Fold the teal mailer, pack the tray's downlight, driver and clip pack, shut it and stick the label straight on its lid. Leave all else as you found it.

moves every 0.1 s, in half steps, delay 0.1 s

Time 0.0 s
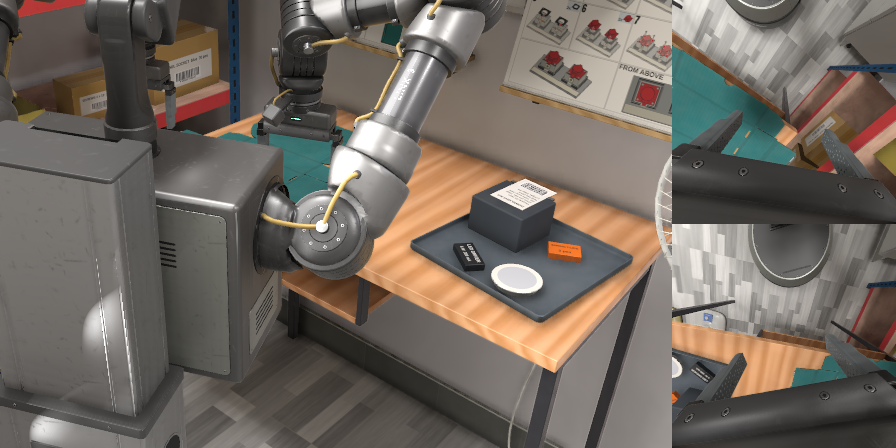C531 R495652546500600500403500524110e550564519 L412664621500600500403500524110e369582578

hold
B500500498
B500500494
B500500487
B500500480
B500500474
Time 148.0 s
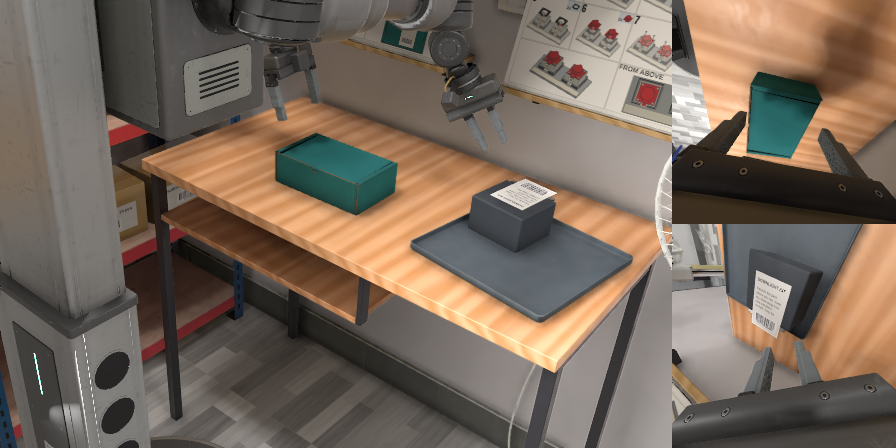C531 R589659603551585487418553521030e548577558 L490659638527595486560495580100e420563655

L472486525486500487500
L485494515
L495498505496500497500
L500500500
L500500500500500500500
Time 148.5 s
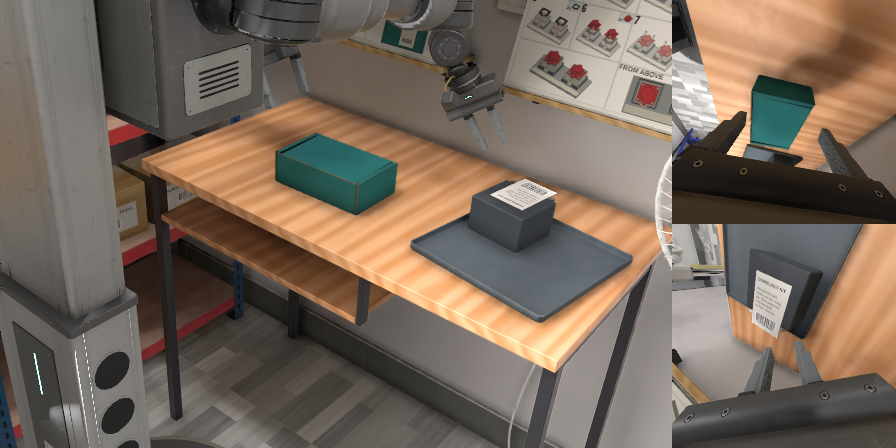C531 R589659603551585487418553521030e548577558 L485656643535591478560497580100e405564659

hold
hold
R501500496 L502500498
R502500492500502500500 L503500495 B501500503
R501500486 L504500491500502500500 B503500507
R501500484 L502500488 B504500510
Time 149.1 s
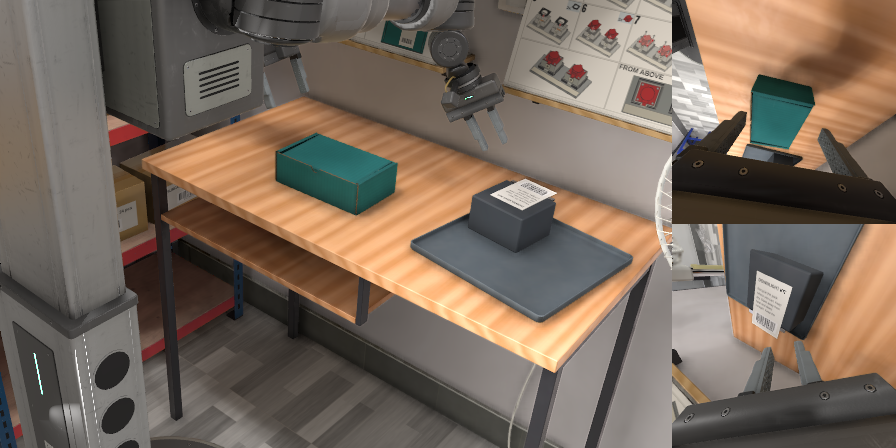C531 R589659603551585487418553521030e549577557 L485656643535591478559497580100e405564659

R501500478500502500500 L504500489500504500500 B505500513
R502500470500504500500e526488481 L508500483500504500500 B507500515
R506500460500506500500e528480481 L513500478500504500500 B508500517
R510500453500506500500e536476473 L518500473500506500500 B508500519
R511502445500506500500e539478471 L520500472500506500500 B508500521
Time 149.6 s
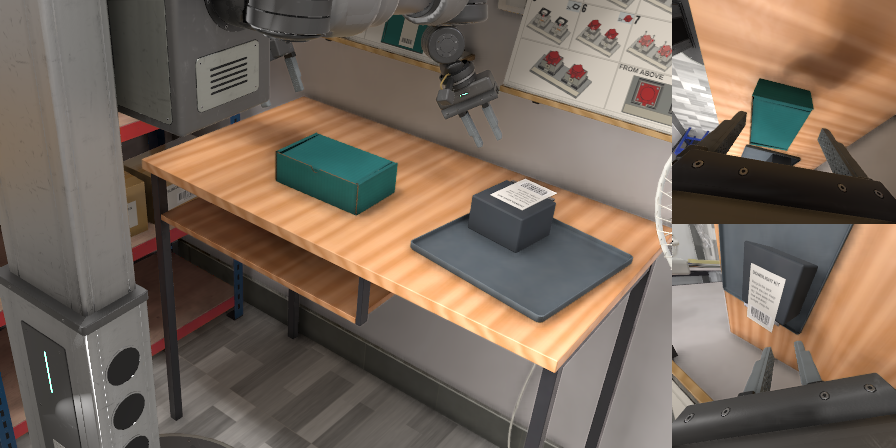C531 R587659607552585488418553520030e554575562 L482656644535591479558497582100e402564659

R513500439498508502500e540478465 L523500468500508500500 B509500522
R515498438500510502500e540476465 L525500466500508500500 B510500522
R517500436500510500500e540480463 L527500467500508500500 B510500522
R518502434500508500500e541484462 L529500467500510500500 B509500522
R518500434498508500500e539486461 L529500467500510500500 B508500521
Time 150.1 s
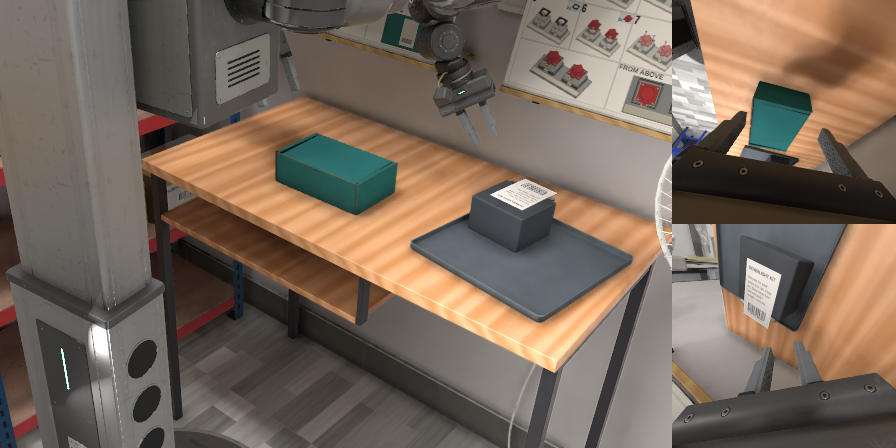C531 R586659609552585489417553519030e564569568 L480656645535591480556496583100e400565660

R517498436500510500500e536486465 L529498469500508500500 B508500519
R517500438500510500500e534490466 L529498469500508500500 B508500517
R518500444500508502500e531488468 L530498476500508500500 B506500515
R518500451498508502500 L527500479500508500500 B505500512
R515500458 L522500482500506500500 B504500509
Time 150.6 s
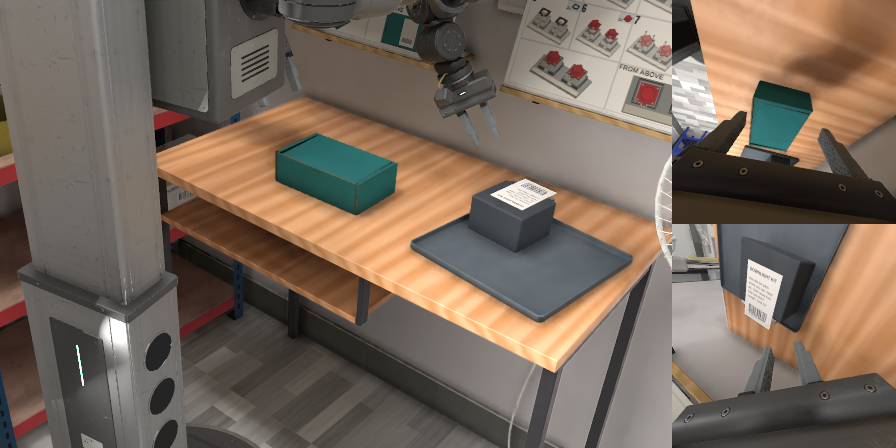C531 R587659608552585489417553519030e571566572 L481656644535591479557497582100e401565660

R511498466500506500500 L520500484500506500500 B503500506
R510498473 L517500489
R510498480500504500500 L514500493500504500500e517492495
R509500486 L509498496
R506500491500502500500 L507498497
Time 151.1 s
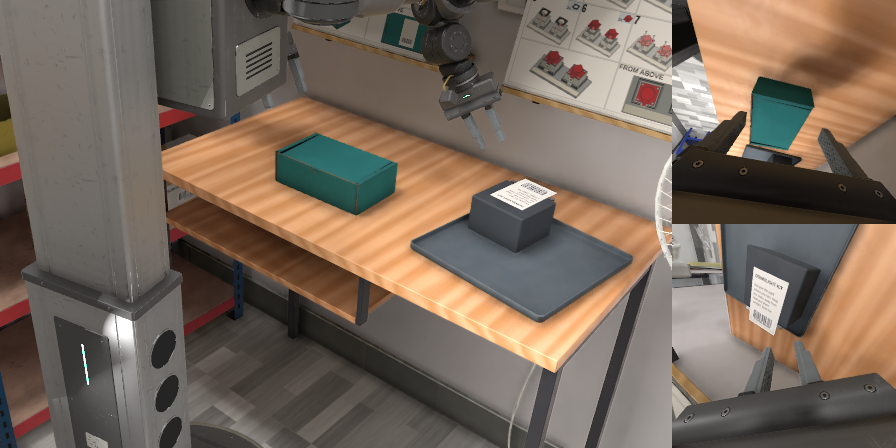C531 R589659605551585487418553520030e576565571 L484656643534591478559497581100e404565659

hold
hold
L500500500
R498500500
hold
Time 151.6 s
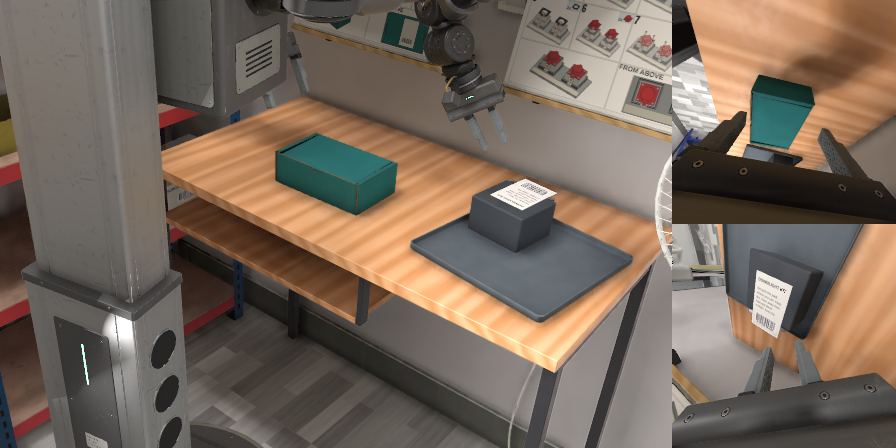C531 R589659603551585487418553521030e576565570 L485656643534591478560497580100e405564659

hold
hold
R521526508495506487500e466518538
R541552519488514471500e426548572
R552564525485516462500e404584580
R550560525487516463500e399604563
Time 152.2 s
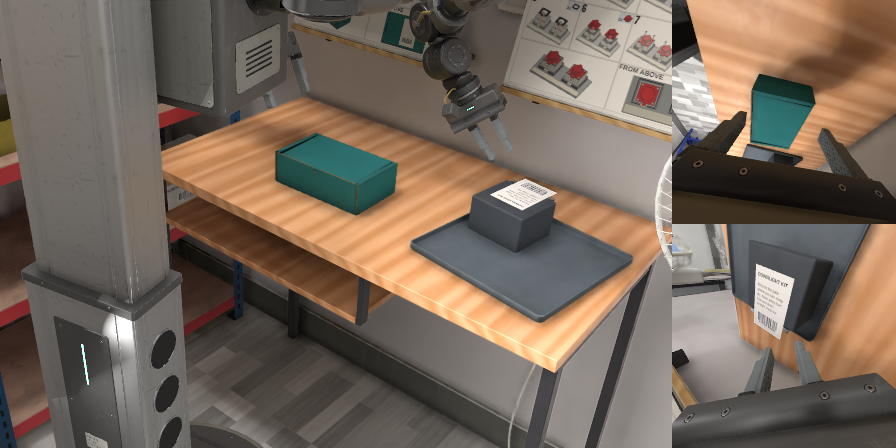C531 R595665605560577479426563523030e569569577 L485656642534591478560497580100e406564659

R546548516489514465500
R536534505490512467500
R522518503493508476500
R512510502497504485500
hold
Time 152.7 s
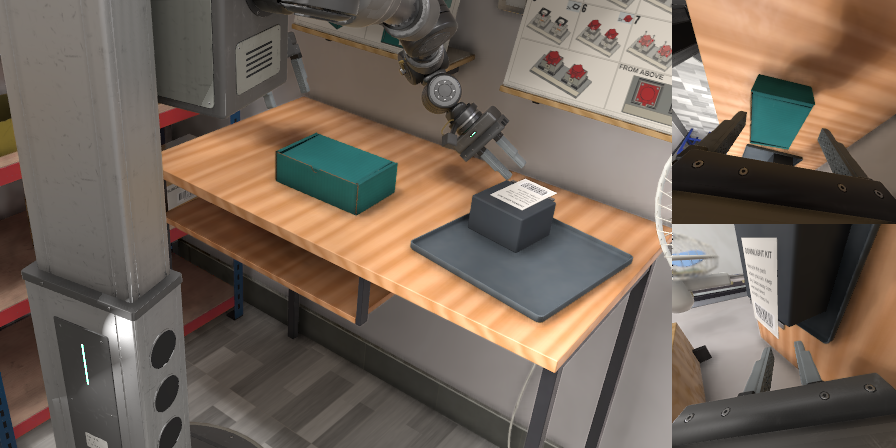C531 R604675608574558466447582523030e544594588 L485656643534591478560497580100e406564659

hold
hold
hold
hold
R506502489498504498500
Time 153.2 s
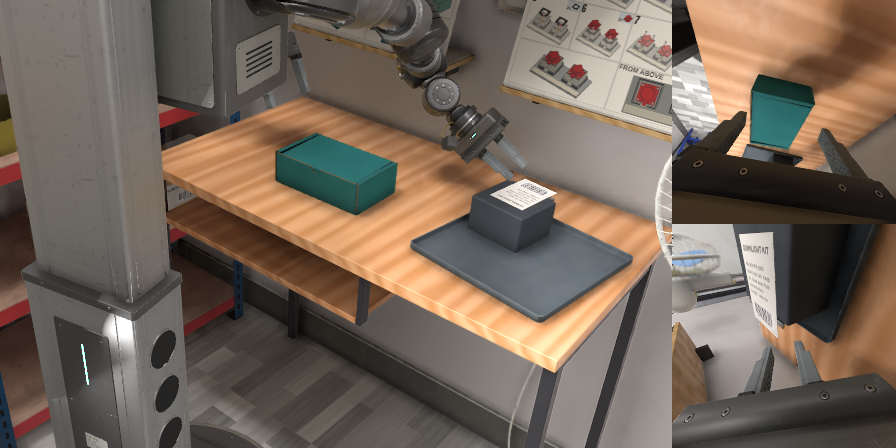C531 R604675608575557466449582523030e541597588 L485656643534591478560497580100e406564659

R517506477497506495500
R523508468497508495500
R523508470499508496500
R518506483501506496500e488526487
R514504482499506496470e487520493
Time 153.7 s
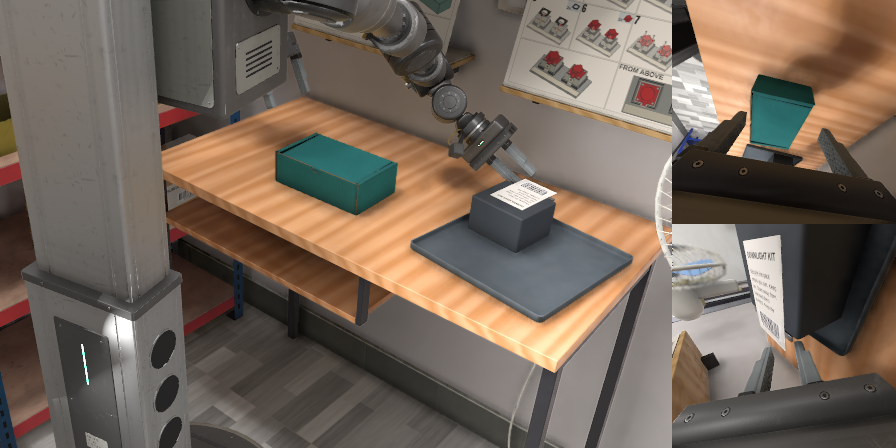C531 R609677603575554461452584525030e539603587 L485656643534591478560497580100e406564659

R511496476495508495500e501506496
R504494482
R500490498500502500500
R500486500
hold
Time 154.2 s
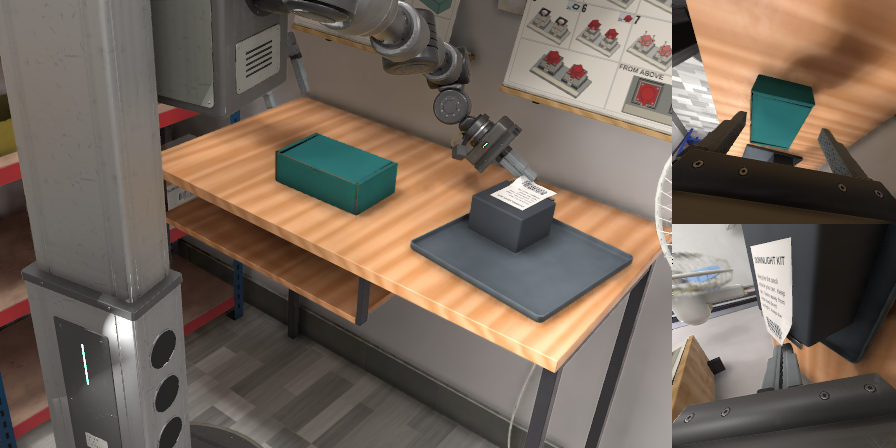C531 R610676600574552458455586526000e540604585 L485656643534591478560497580100e406564659

R502496500500498500500
hold
hold
hold
Re511498494
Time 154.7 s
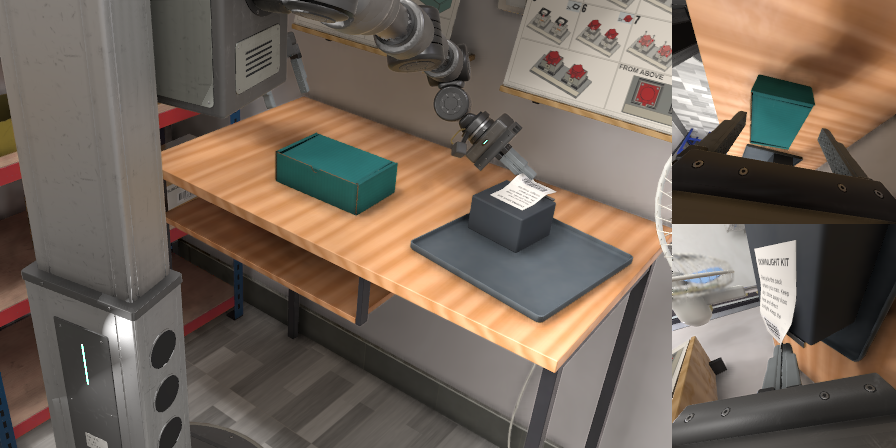C531 R610675600574552457455586526000e542602585 L485656643534591478560497580100e406564659

Re522496490
Re530496486
Re532498482
Re533500478
Re534504476
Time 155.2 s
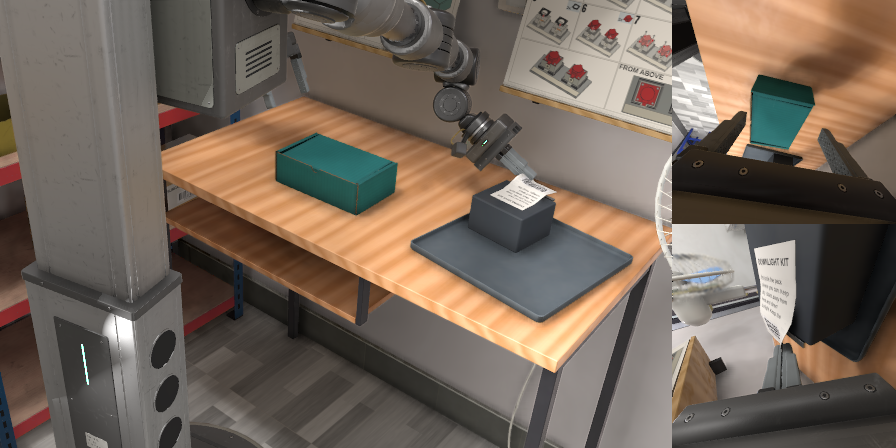C531 R610675600574552457455586526000e546602583 L485656643534591478560497580100e406564659

Re532508474
Re528512471
Re527516469
Re523520468
Re521524466
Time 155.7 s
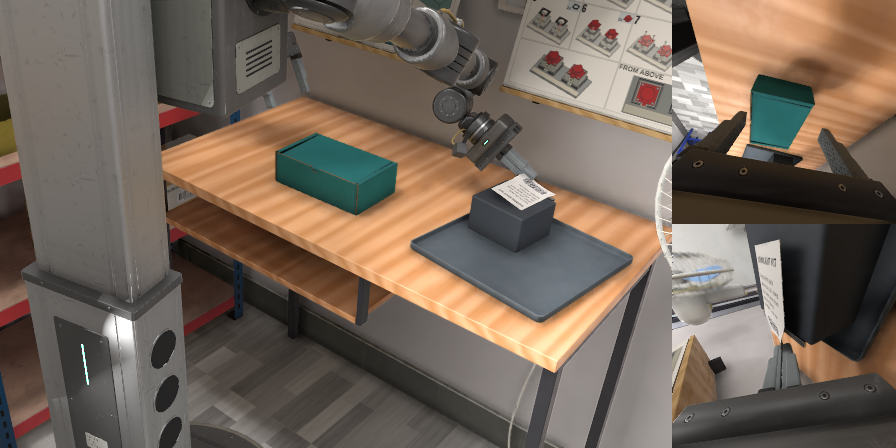C531 R610675600574552458455586525000e553604577 L485656643534591478560497580100e406564659

R500500500e520528463
Re516530461
Re514532460
Re511534457
Re509534457
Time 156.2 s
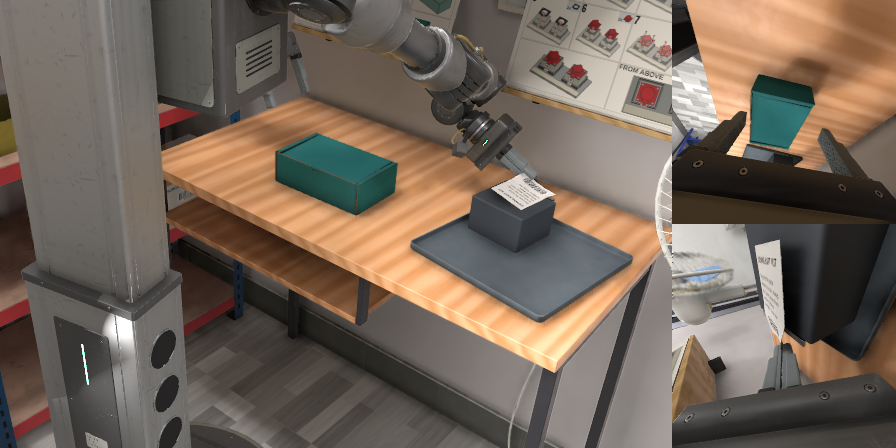C531 R610675600574552458455586525000e558610568 L485656643534591478560497580100e406564659

Re509532459
Re508528463
Re508524463
Re507518467
Re508514471
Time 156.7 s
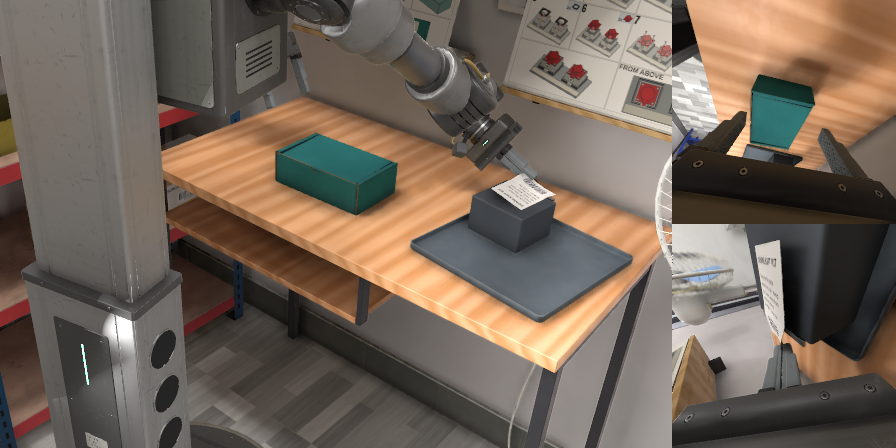C531 R610675600574552458455586525000e560618558 L485656643534591478560497580100e406564659

Re508512473
Re507510477
hold
R500498498e505506485
R502488502e509502488
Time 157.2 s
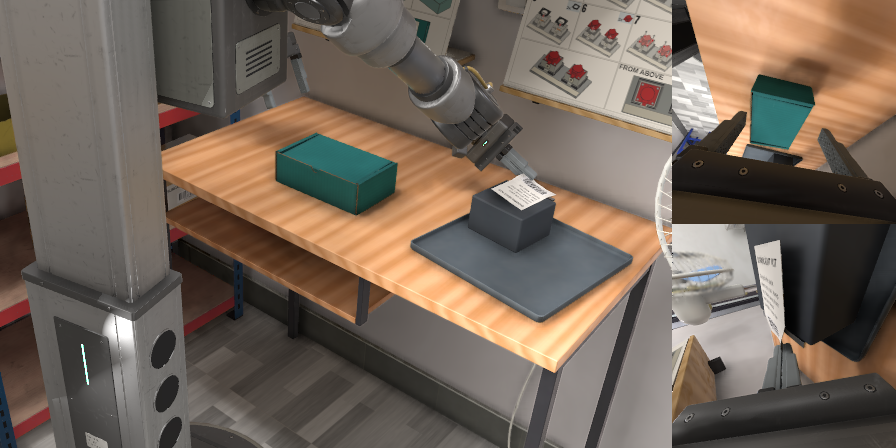C531 R610675600574552458455586525000e562620552 L485656643534591478560497580100e406564659

R504476503
R505460507500494500500
R505450507500486500500
R501446506500482500500
R499448504500480498500
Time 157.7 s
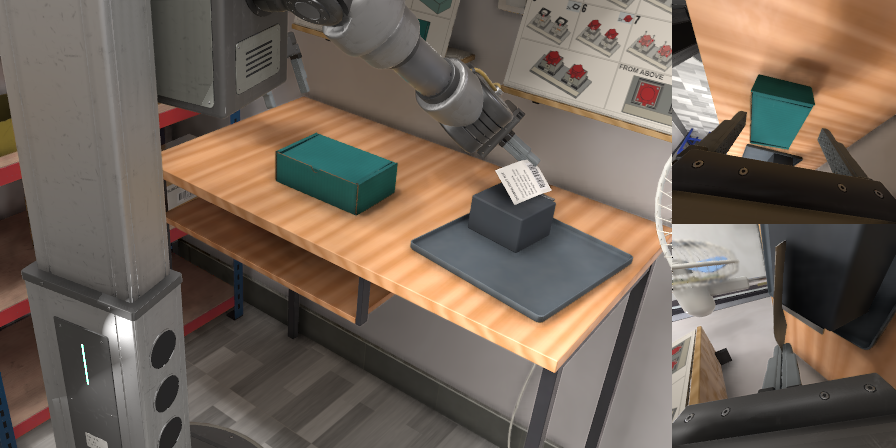C531 R611666602577552463453585523000e565620548 L485656643534591478560497580100e406564659

R495458503500484498500
R496470501500488500500
R496482501
R498492500498498500500
hold
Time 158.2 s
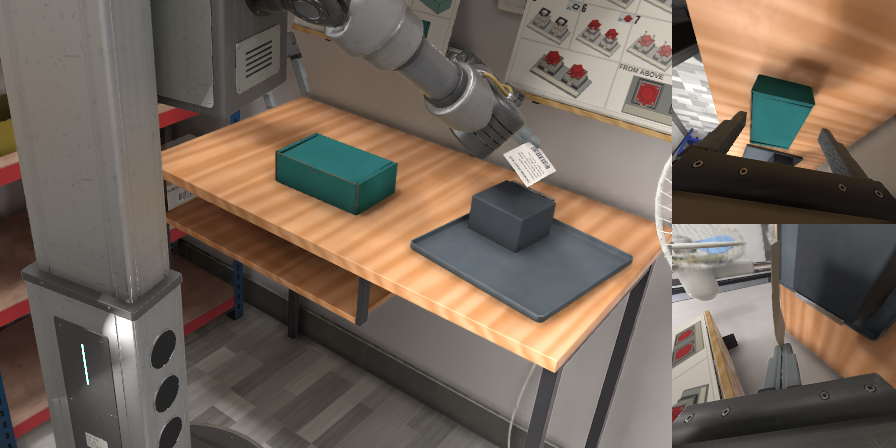C531 R610658602580552471451585518000e569620542 L485656643534591478560497580100e406564659

R500500500
hold
R496500501500494500500
R483502503500478500500
R474504507500464498500
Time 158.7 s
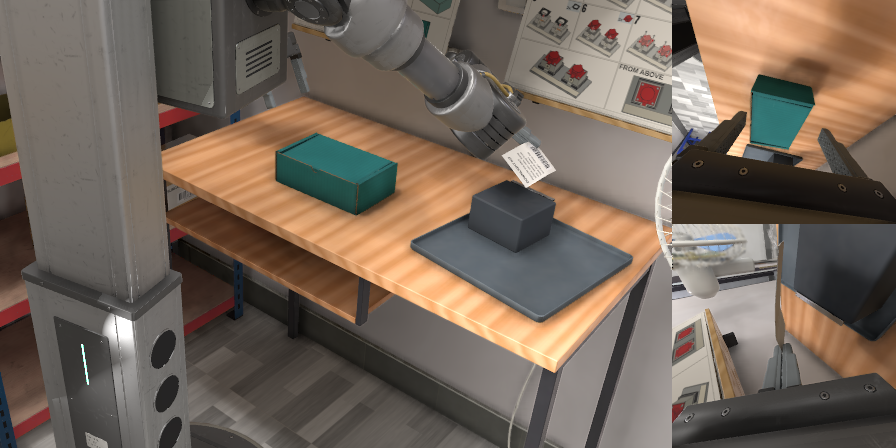C531 R609658602582551473451586516000e569620542 L485656643534591478560497580100e406564659

R469504512500456498500
R469502520500452498500
R465500530500450498500
R461498539500446498500
R455498548500440498500
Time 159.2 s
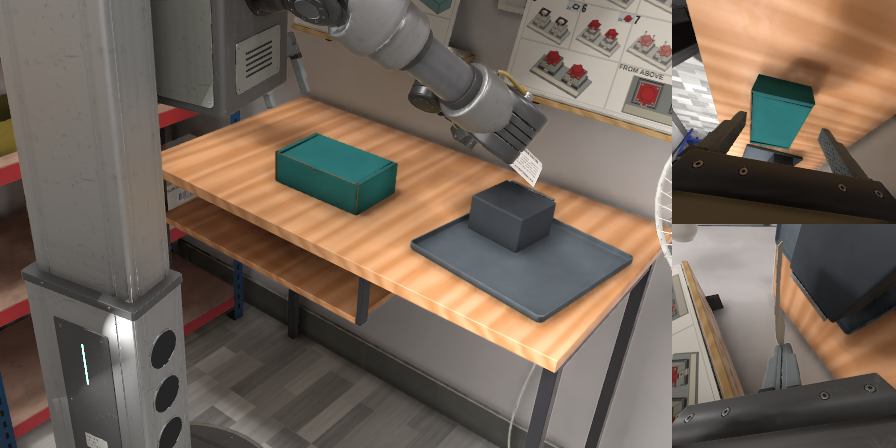C531 R601659607586550508451587496000e575617533 L485656643534591478560497580100e406564659

R451500547500440498500
R457500540500452500500
R462500533500460500500
R463500531500464500500
R466502526500466500500
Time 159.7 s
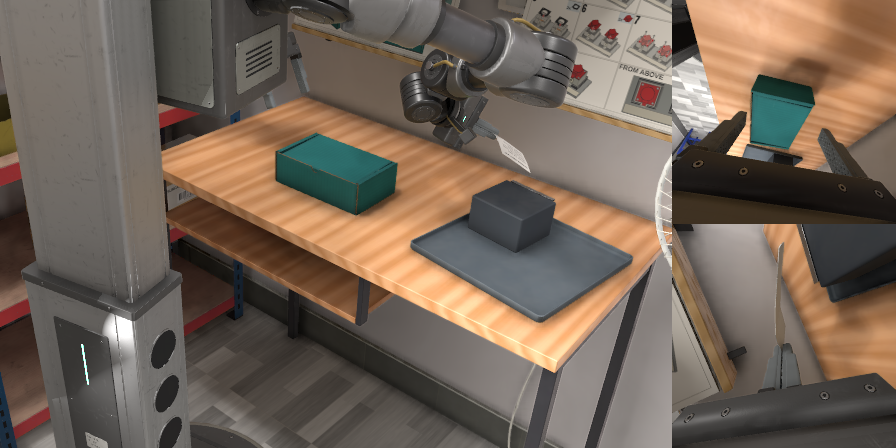C531 R590658618576548545458588476000e585597538 L485656643534591478560497580100e406564659

R469502520500470500500
R472502515498474500500e494422556
R473502513498476500500e487436550
R473504513500478500500e483446550
R474502515500478500500e490464527
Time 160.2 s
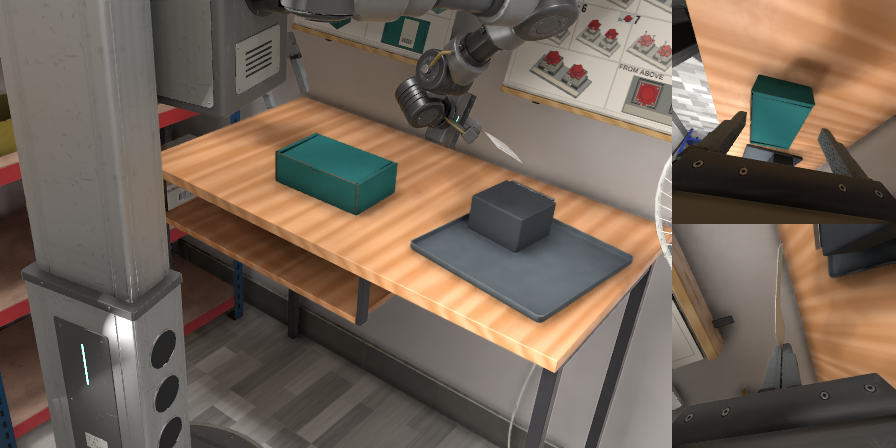C531 R582659623563548561466588467000e585575554 L485656643534591478560497580100e406564659

R472504515498476502500e506506493
R468500516500472500500e513534468
R449498520502458498500e509542469
R427496526504444499500e505538475
R404498529504430499500e509536465
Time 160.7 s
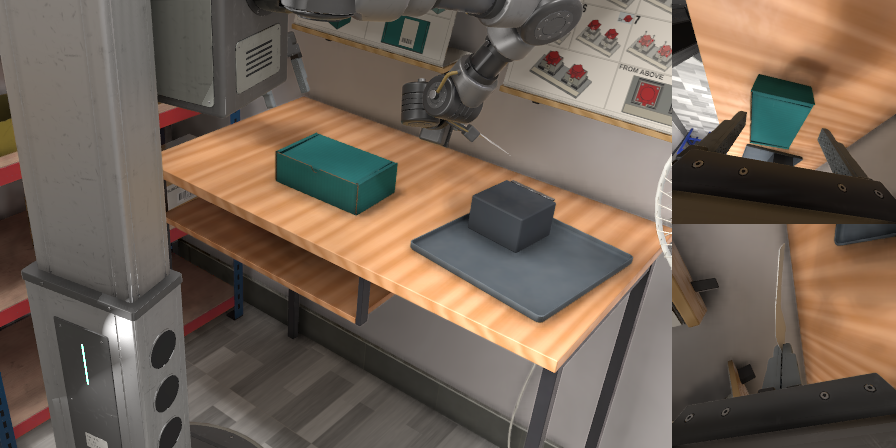C531 R573659627544548576476588458000e586575553 L485656642534591478560497580100e406564659

R386498525504422499500e517532448
R377498513504416499500e519530441
R376500499504414499500e516528442
R382502486504418501500e513522450
R388504477504420503500e506522462
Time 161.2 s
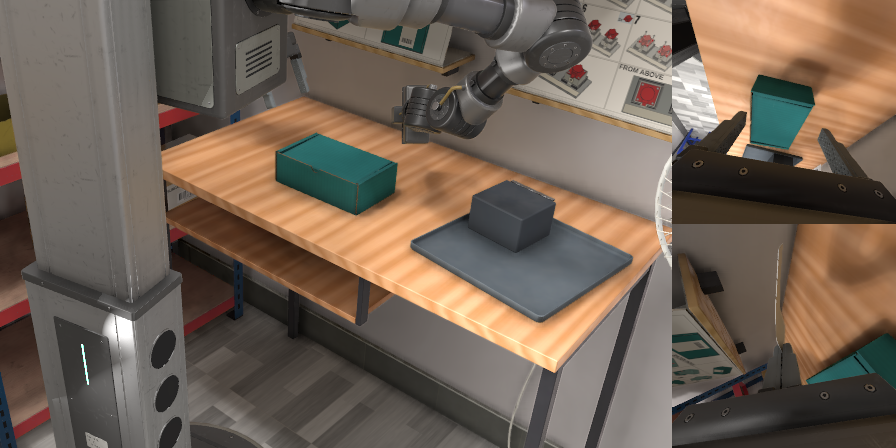C531 R544659631486545588508589456000e589583542 L485656643534591478560497580100e405564659

R398508469504424503500e501520476
R410514461502430502500e499518487
R419516457502436502500e495512505
R430516455500440502500
R438516452500444502500 L512502490502500502500
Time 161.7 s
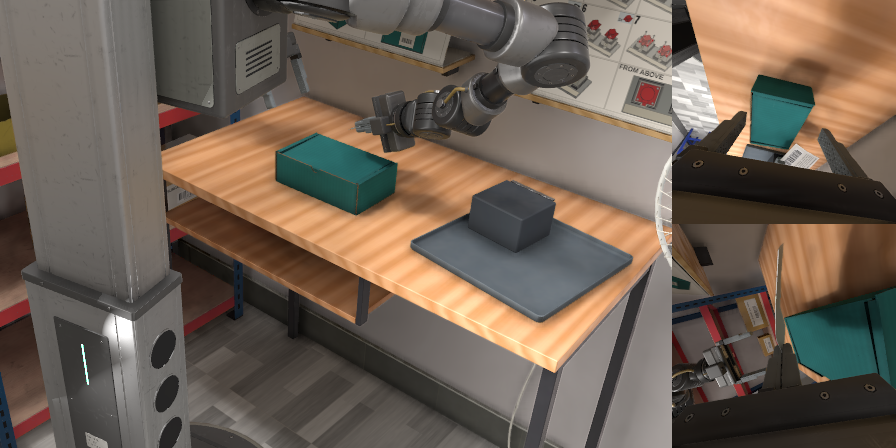C531 R521661622438542566529591470000e589587538 L485656643534591478560497580100e406564659

R449518452500448502500 L534508474505500507500
R455520452500452502500 L551514462508500510500
R462520449500456502500e486508530 L560518455510500510500
R470526459500466502500e486516519 L558524457510500510497
R484538478500482500500 L551530462512500513500
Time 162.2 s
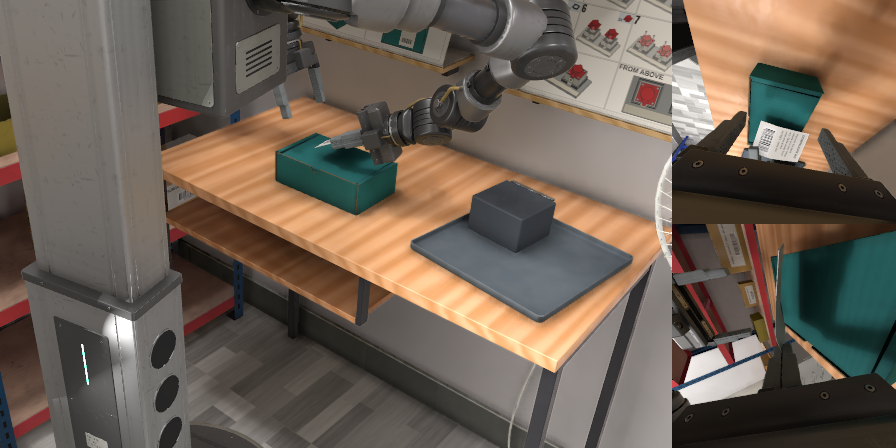C531 R509666610415541534538591485000e586588546 L495659635528594483560496580100e419565655

R493546494 L541532470510500512500
R498544500 L529532478508500510500
R500532500 L519526486507498508500
R500516500 L512516492
L507506497504500501500
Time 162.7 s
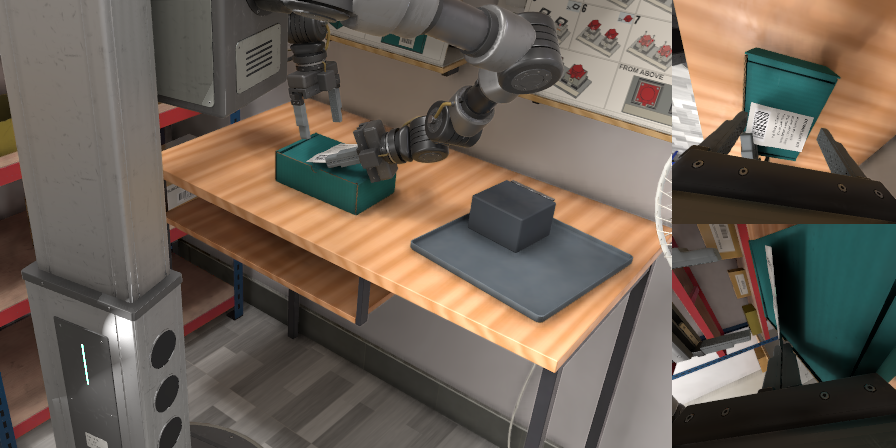C531 R507675609414541530539591487000e582594548 L504666629520598490560496580097e436569646

hold
hold
hold
hold
L507520495500500500493
L512540490500502502487
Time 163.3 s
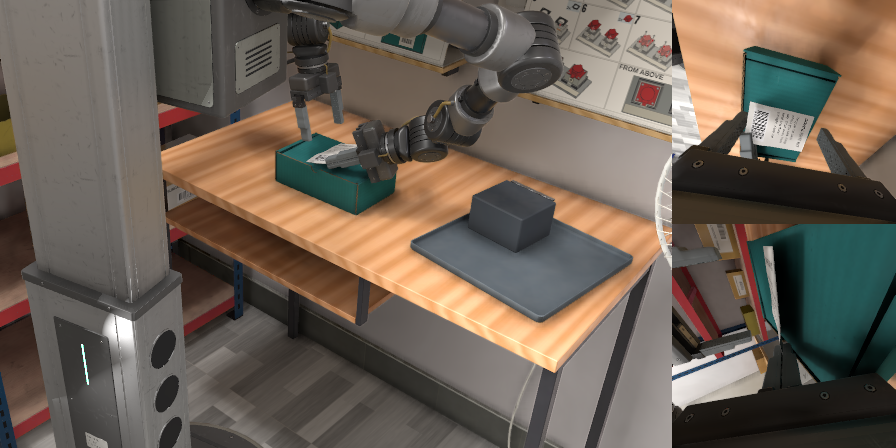C531 R507675609415542530540591487000e582594548 L504667629520598491560495580097e438570645

L515550489
L514544493
L508532493
L502520498e506508493
L500512500
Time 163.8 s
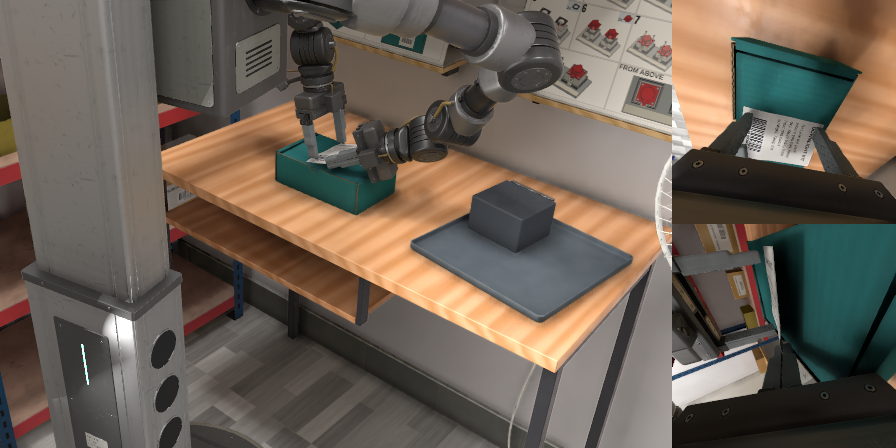C531 R507675609415542530540591487000e582594548 L507677626519598491561496579084e442577641

R500502500499500504520 L502510502
R500496500
R500488498
L500508502
R504492499
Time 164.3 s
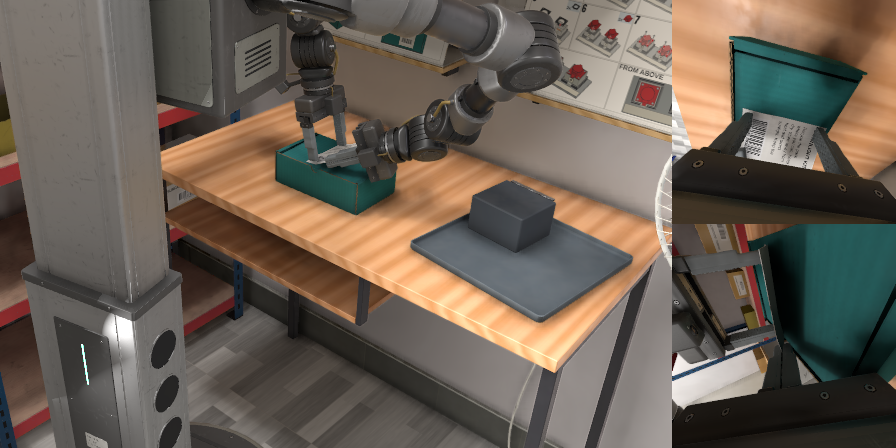C531 R507674609414542530539591486000e582594548 L507678626518598490561497579084e443577640

R518496493
R531496488
R540498486
R542498486
R546492485 L500508500504500503500
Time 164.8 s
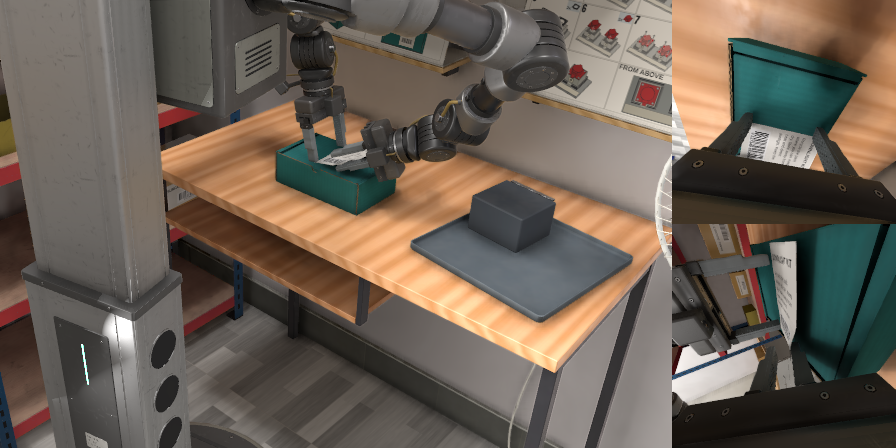C531 R512673607414541530539591486020e584592545 L507678626518598491561496579084e442577640

R555484483 L502508498509500508500
R559476480e522478462 L508496493512500513500
R562470478500500500517 L519486486513500515500
R560464478 L546488467512500513500
R555460481500500500533 L563498452510500510500e576516410
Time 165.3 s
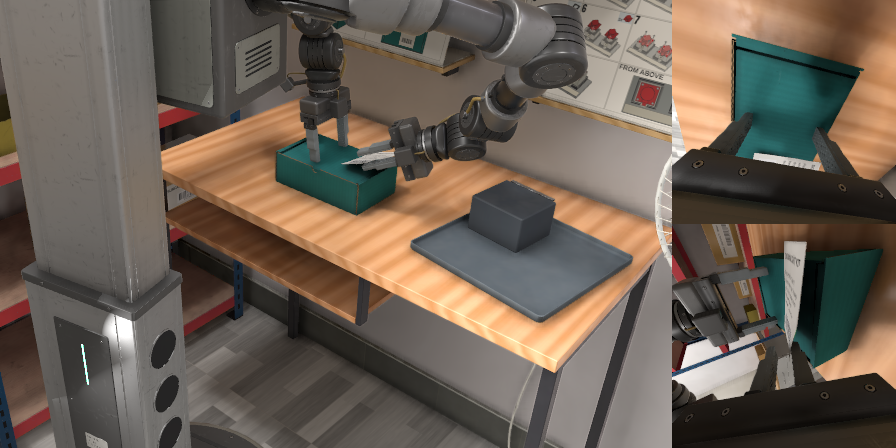C531 R525669602414541530539591486020e589587537 L509677625511599497561496579084e450576635

R547462481 L545512460e556526430
R542464484500500500527 L518518483504500503500e522522464
R535470489 L500514502
R526476493 L497506504500500500478
R515486497 L492494507502500500500
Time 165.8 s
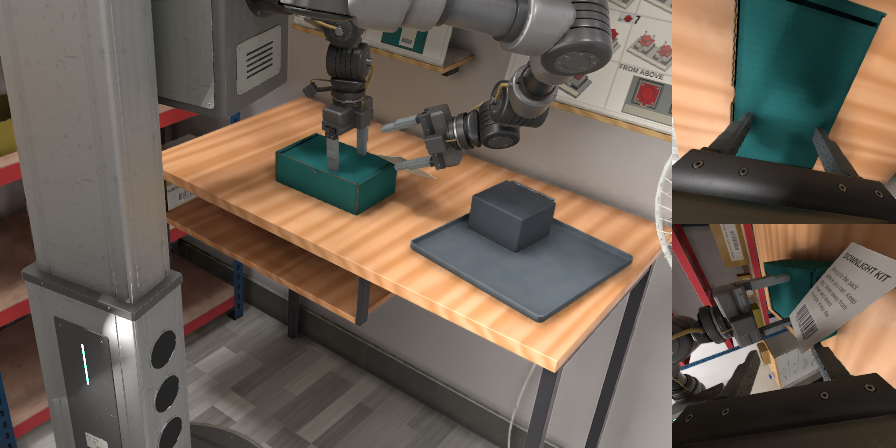C531 R538660598414541531539591486070e593579530 L518679618505600501561496579084e461579621

L488484510504500503460
L480486518504500503460
L471498522504500503470
L476512519
L488520508
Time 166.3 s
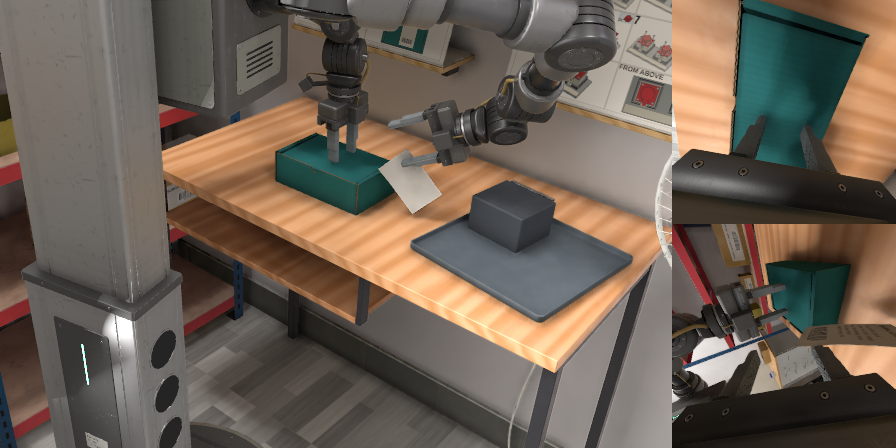C531 R540658597414541531539591486070e594578529 L514677621503600503561496579044e458578624

L498516502
R502500498 L500506500500500500480
L500494500
L502482502500500500474
hold
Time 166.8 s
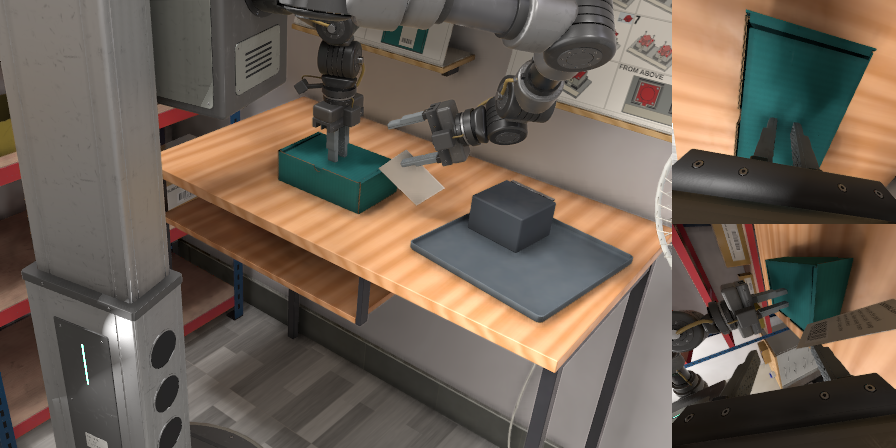C531 R540658597414541531539591486070e594578529 L512678622503600503561496579020e458579625

L498498500
L498514498
L500520500
L500514500
L500506500
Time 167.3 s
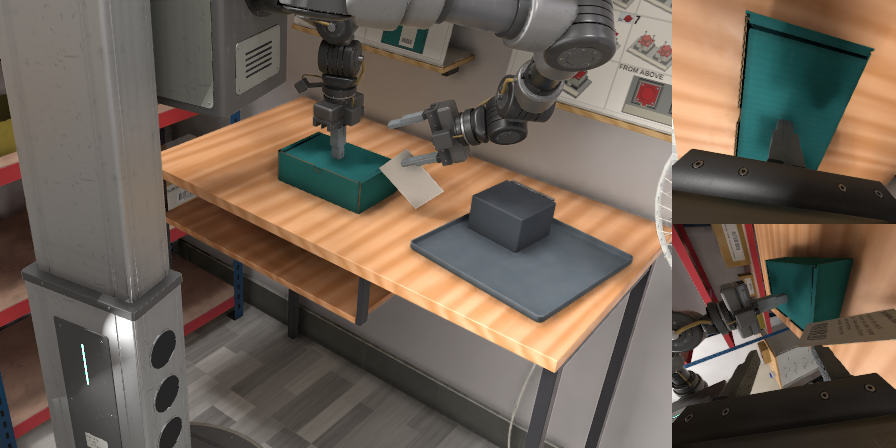C531 R540658597414541531539591486070e594578529 L512679622503600503561496579000e458579625

hold
hold
hold
hold
hold
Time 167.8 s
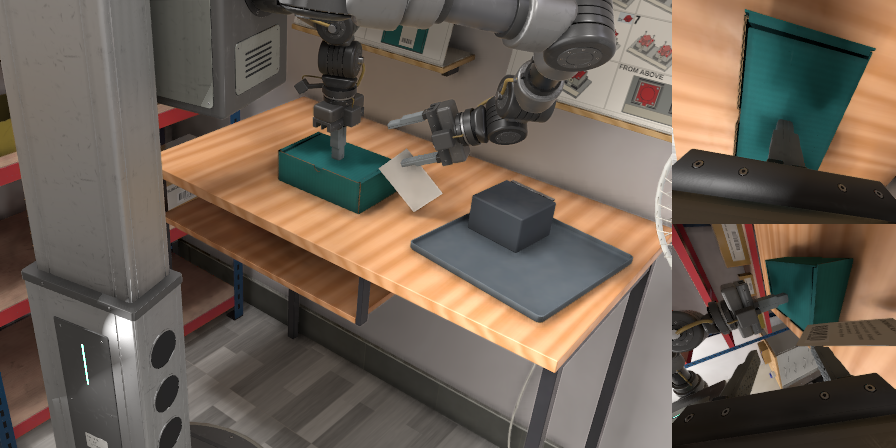C531 R540658597414541531539591486070e594578529 L512679622503600503561496579000e458579625

R502502502
hold
hold
hold
hold
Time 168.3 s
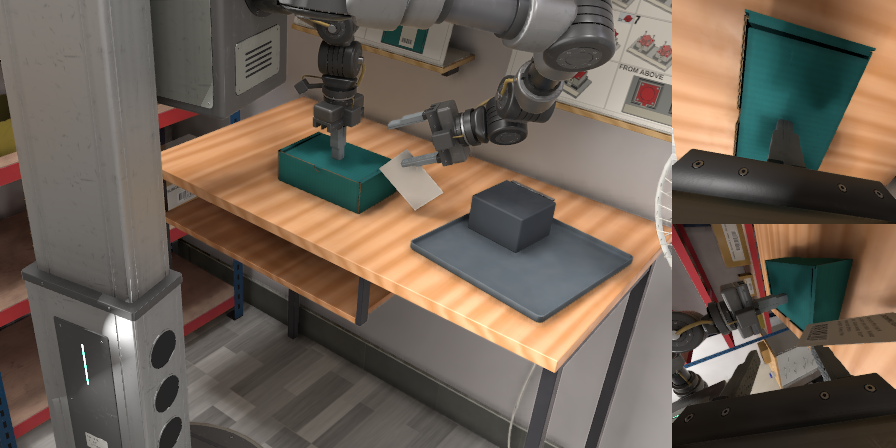C531 R540658597414541530539591486070e594578529 L512679622503600503561496579000e458579625

R500486500 L500492500
R500474500 L500476500500500500510
R500466500 L503458495499498494507
R498464500 L505450487495496487509
R498464500 L508448481487494473500
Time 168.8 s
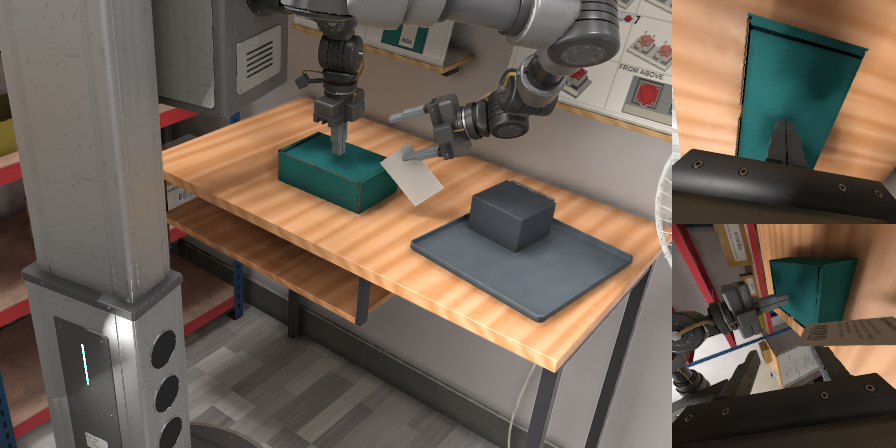C531 R540654597414541531539591486070e595575527 L513675622504600503561495579004e457576627

R498466500 L513448478482490459509e420486579
R498468502 L517450475480488451500
R500470502 L525454470476488450504
R500476500 L532462466473488452500
R500480498 L536470465473488452504
